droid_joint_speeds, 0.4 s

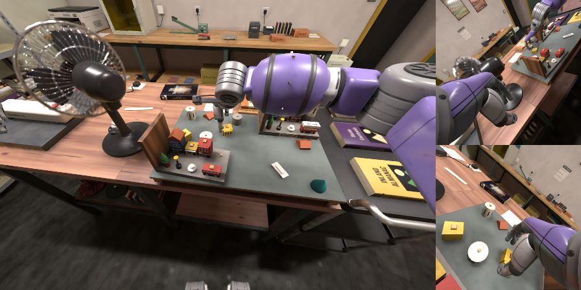R joints 109 25 -95 97 53 -72 74, 559 -6 117, 0 0 -100, 99 10 0, 55, tips 15 11 124, 24 82 125, 6 82 125, -10 40 66. L joints 117 106 -70 112 112 -81 -20, 331 430 283, 0 0 -100, -87 49 0, 29, tips 15 -24 124, 24 -68 125, 6 -70 125, -10 -40 66. Torso joints 477. Base. Head 0 49. Camera 141 0 465, 66 0 -75, 0 -100 0

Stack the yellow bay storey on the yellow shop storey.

[-0.07, 0.15, -0.03, -0.10, 0.03, 0.26, -0.31, 0.43, 0.000, 0.000, 0.000, 0.000, 0.000, 0.000, 0.000, 0.000, 0.000, 0.000, 0.000, 0.000, 0.00, 0.00, 0.00, 0.00, 0.00, 0.00, 0.00, 0.69, 0.000, 0.000, 0.000, 0.000, 0.000, 0.000, 0.000, 0.000, 0.000, 0.000, 0.000, 0.000, 0.000, 0.000, 0.000, 0.000, 0.00, 0.00]
